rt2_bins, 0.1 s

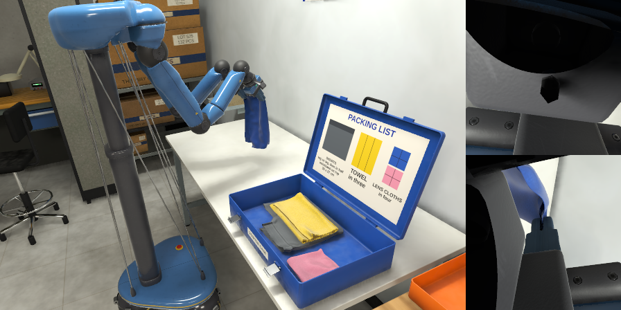R 605 -35 396, 57 27 -78, 69 35 63, 2. L 545 55 397, 57 28 -77, -69 -35 -64, 2. Base. Camera -82 -1482 850, 30 85 -43, 93 -36 -7

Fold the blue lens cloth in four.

0 134 134 124 128 129 139 247 131 133 124 128 129 140 246 128 128 128
